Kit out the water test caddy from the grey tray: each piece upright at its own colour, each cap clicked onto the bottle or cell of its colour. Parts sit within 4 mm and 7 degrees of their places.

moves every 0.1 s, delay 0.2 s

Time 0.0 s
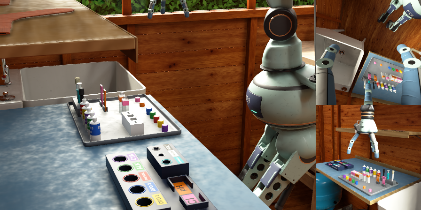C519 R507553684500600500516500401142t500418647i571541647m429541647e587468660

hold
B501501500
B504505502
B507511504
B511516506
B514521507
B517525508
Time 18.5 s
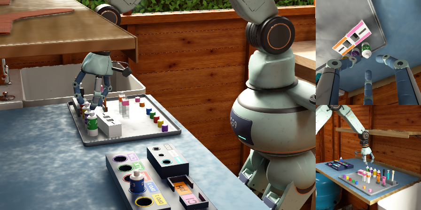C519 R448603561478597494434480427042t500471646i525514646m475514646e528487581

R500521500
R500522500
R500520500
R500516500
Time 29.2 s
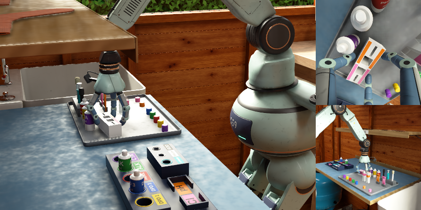C519 R461620572499600500591501542069t500457647i537521646m463521646e520494583

Rt500505500i496498500m504498500
hold
Rt500505500i496498500m504498500
Rt500505500i496498500m504498500
Rt500505500i496498500m504498500
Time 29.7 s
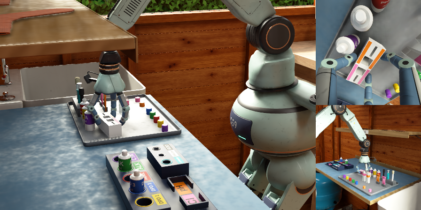C519 R461620572499600500591501542061t500462647i534520646m467520646e520494583

Rt500505500i496498500m504497500
Rt500499500i496497500m504497500
Ri496497500m499500500
Ri496497500
Ri499499500
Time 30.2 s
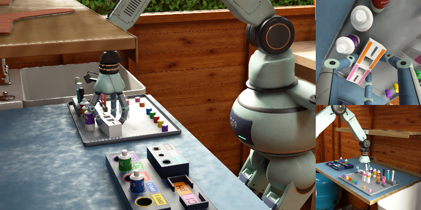C519 R461620572499600500591501542054t500464647i530518647m470518647e520494583

Rt500507498i495496498m507496498
Rt500512497i489493496m514492496
Rt500516495i484490493m518489494
Ri486490494m512491495
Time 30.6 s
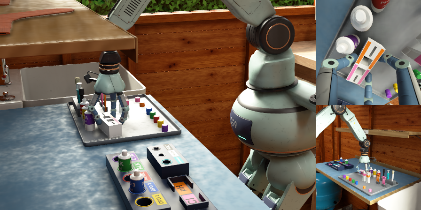C519 R461620572499600500591501542051t500464647i527516646m472517646e520494583

Rt500516495i490489495m509490496
Ri494490497m506490497
Rt500515496i494489497m506489497
hold
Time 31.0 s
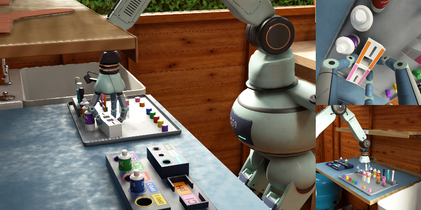C519 R461620572499600500591501542042t500465646i521515644m479516644e520494583

hold
R501488499i495488496m505488496
R501475498
R504462493
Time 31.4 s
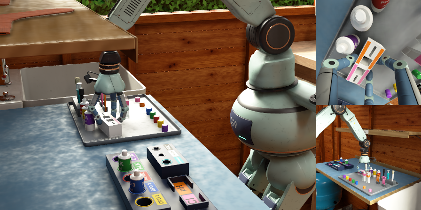C519 R461618572499600500591501542042t500464647i521514645m478515645e521493583

R508457487500498500500i496488497m504489497
R509464484500487500500
R508476484500476500500
R508484485501470500500
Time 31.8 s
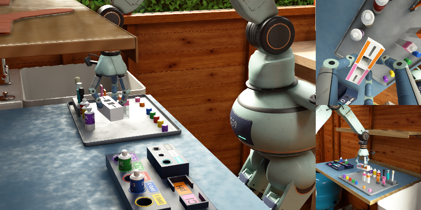C519 R464602567498600500587501550043t500463647i521514645m478514645e530485583

R508487484501467501500t500517495i497488497m503488497
R509489483500466501500
R510491483501466501500
R509493483501467501500
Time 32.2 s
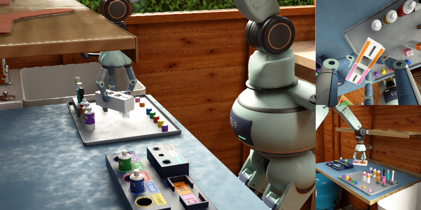C519 R467596560497600500554501584043t500463647i521513645m478514645e536482581

R509494482501467500500
R510495481501467500500
R510496481501467501500
R510497482501467501500
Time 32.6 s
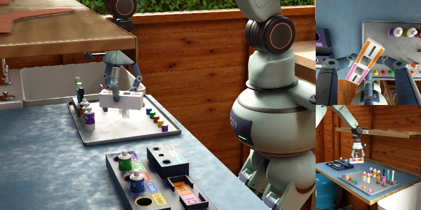C519 R471594552496600500506500600043t500463647i521513645m478514645e539480579

R510497481501466500500
R510498481501467500500
R510499481502467501500
R511500481502467501500i498488497m502488497
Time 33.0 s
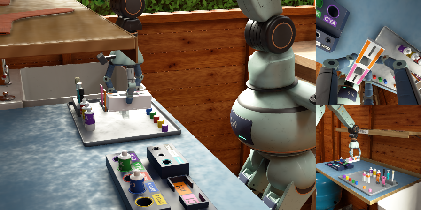C519 R476593544495600500457498590043t500463647i521513645m477514645e541479576

R511501481502467501500
R510501481502467500500
R510501481502467500500
R510502482502467501500
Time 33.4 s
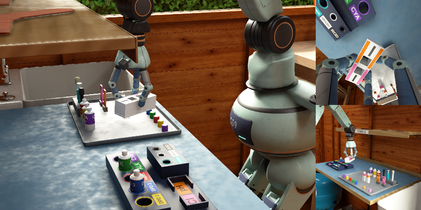C519 R480593535494600501419494558043t500463647i521513645m477513645e543479573

R511502482502467501500
R511502481502467500500
R510503481502467500500
R510503481502466501500
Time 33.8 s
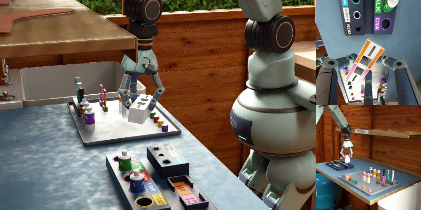C519 R485594527492600500401492511043t500463647i521513645m477513645e544479570

R510503482503467501500
R510503482503467501500
R510503481503467501500
R510503481503467501500
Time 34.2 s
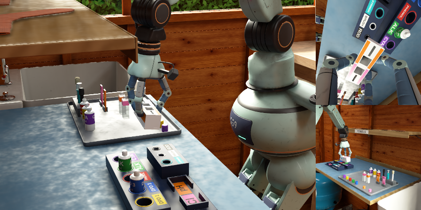C519 R489596519491600500408492461043t500463647i521513645m477513645e545480566

R510503481503467500500
R510503481503467500500
R510504482503467501500t500518494m502489498
R511504482504467501500
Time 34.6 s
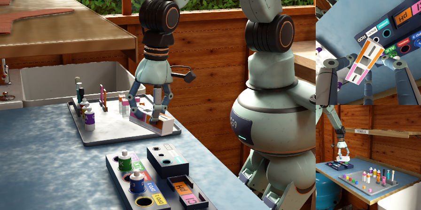C519 R493597511490600500439494421043t500463647i521513645m477513645e546482562

R511503482504467501500
R510503481504467501500
R510503482504467501500
R510504482504467501500
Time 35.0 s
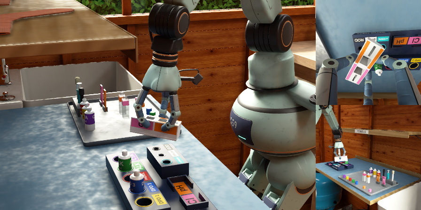C519 R498599503488599500485499401043t500463647i521513645m477513645e547484557

R510503481504467501500
R510503481504467501500
R510503482504467501500
R510503481504467501500
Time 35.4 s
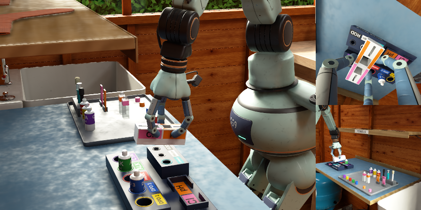C519 R502601494487599501534505406043t500463647i521513645m477513645e548486553

R511504481505467501500
R511504482505467501500
R510503482504467501500
R510504482505468500500
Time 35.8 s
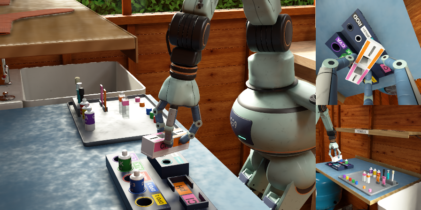C519 R507602486485599501575512435043t500463647i521513645m477513645e549489547

R509504483505470500500
R506503490503481501500
hold
R500499500
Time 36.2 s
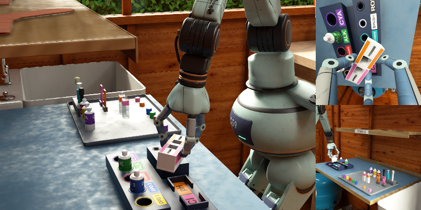C519 R510604480485599501595515472043t500463647i521513645m477513645e550491543

hold
R500501499500498500500
R504503493502486500500
R508506486504474500500
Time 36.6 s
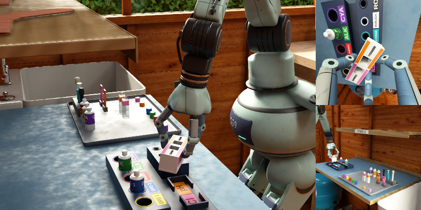C519 R510604479484599501595515473043t500463647i521513645m477513645e550491543

R510508483505468501500
R509511484505468501500
R507514488504478501500
R504516492502488501500
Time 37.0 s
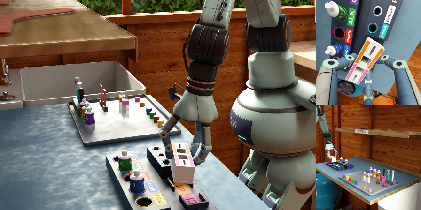C519 R514608473484599501597516517043t500463647i521513645m477513645e551495538

R502510496500495500500
hold
R500500501
hold
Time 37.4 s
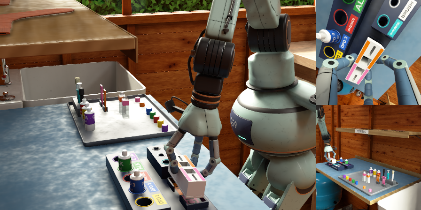C519 R515612471483599500595516528043t500463647i521513645m477513645e551498535

hold
hold
R501501501500499500500
R502503502499498500500
R502504502
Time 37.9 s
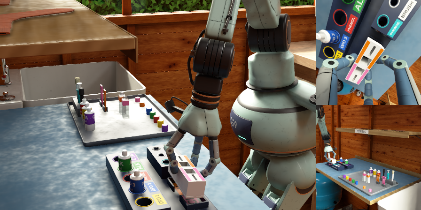C519 R515613471483599500595516528043t500463647i521513645m477513645e551498535

R501504501
R500504500
R500504500
R500503499
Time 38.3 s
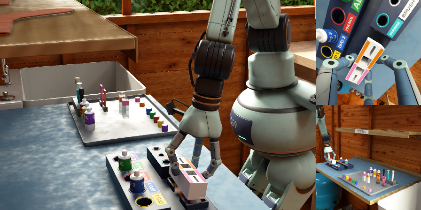C519 R515614471483599499594516530043t500463647i521513645m477513645e551498535

R500501498499500500500
R500501499497500499500
R500501502496500499500
R501501502
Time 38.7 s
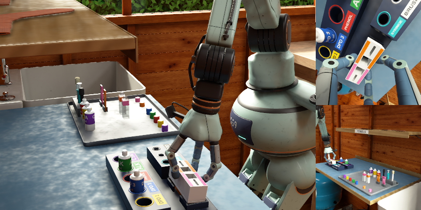C519 R515616471484599498594516530043t500463647i522513645m477513645e550499535

R502501502499500499500
R500502501501500497500
R498504500502500494500
R496507499502500492500
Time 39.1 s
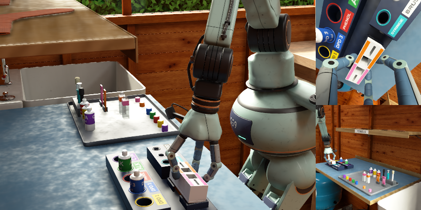C519 R516616471485599495594515529043t500463647i522513645m477513645e550498536

R496507499502500492500
R497504499
hold
R500500500
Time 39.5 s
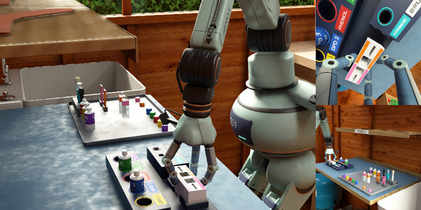C519 R515619471496600498596504529043t500462647i521513645m477513645e546503534

hold
Rt500514496i498492498m502492498
Rt500505499i499497500m501497500
R500499500t500499500i501500500m499500500
R500498500t500497500i503501500m497501500
R500497500t500497500i503501500m497501500
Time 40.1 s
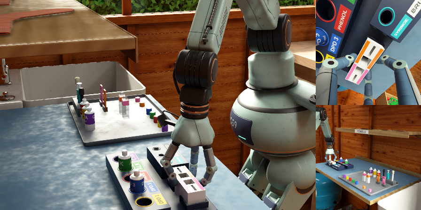C519 R515619471496600498596504529044t500462647i521513645m477514646e546502534

R500493500i503501500m497501500
R500488500t500500499
R500484500t500504500
R500484500i504502500m496502500
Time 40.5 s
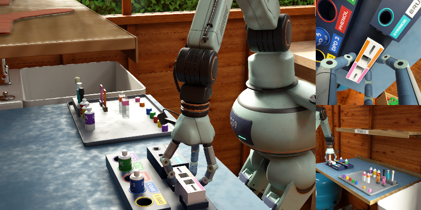C519 R515617471496600498596504529051t500458647i524515645m474515646e547501535

R500489500i506503501m495503501
hold
Ri504502501m497502501
hold
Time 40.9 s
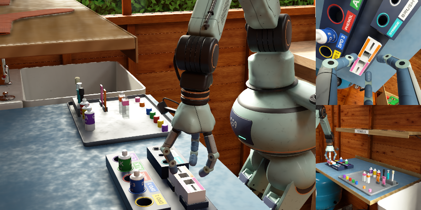C519 R515611471496600498596504529054t500462647i529517646m470517646e548499537

R499499501500501499500t500507499i496497500m505497500
R497494509500508499500t500513500i490494500m510494500
R494490517500516500500t500510500i493496500m507496500
R491491525499525500500t500504499i495497499m506497498
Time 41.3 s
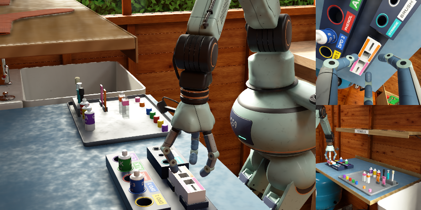C519 R514610473497600499597503525046t500469647i527516646m473516647e547498538

R489494530499532499500t500503500i497498500m503498500
R488496532499535499500t500505498i495497498m506497498
R489497531499534499500t500510497i490494496m511494496
R490498531500534499500t500501500i498499500m502499500
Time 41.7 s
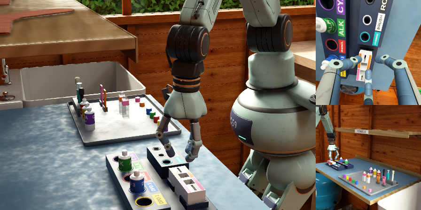C519 R510607485497600498598503481032t500476646i521512646m479512646e546492546

R489498531500534499500t500504499i495497498m505497498
R488498532499535499500t500495502i505503503m494503503
R488498532499535499500
R489497531500534499500
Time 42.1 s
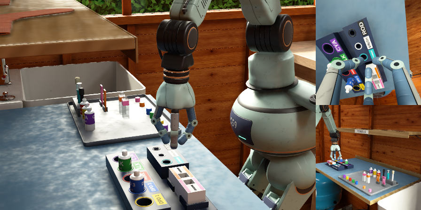C519 R505606499497600498575501434022t500480645i516509644m484509644e545487553

R489497531500534499500
R489498531500534500500
R489498531500534500500
R489498531500534499500
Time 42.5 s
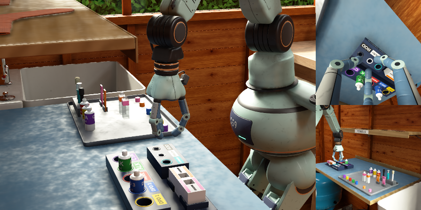C519 R500605512497600499532500405032t500476646i521512647m479512647e544483561

R489498531499534499500
R489498531499534500500
R489497532500534500500
R489497532500534499500
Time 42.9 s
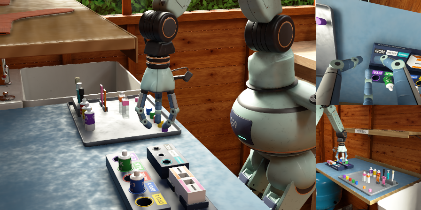C519 R496604526498600499481498402032t500476646i521512647m479512647e544481568

R489498531500534499500
R488498532500535499500
R489498532500534500500
R489498532500534500500
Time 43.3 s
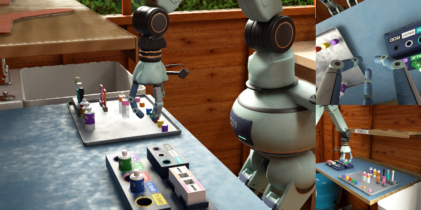C519 R491603540499600499434498424032t500476646i521512647m479512647e543479574

R489497531500534500500
R488497531500534499500
R489498531500534499500
R489498532500535500500
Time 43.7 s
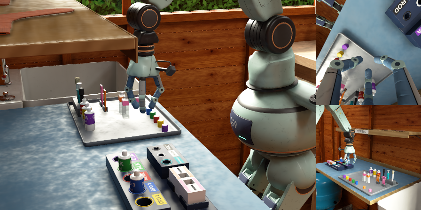C519 R486602554499600499406499467032t500476646i521512647m479512647e543478579

R489498531500534500500
R489498532500534500500
R489498532500534500500
R489497531500534500500
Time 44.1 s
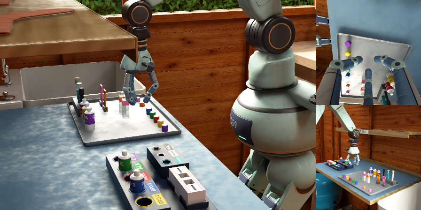C519 R481601568499600499402499519032t500476646i521512647m479512647e541477584

R489498531501534500500
R489498531501534499500
R489498531500534499500
R489499531500534500500
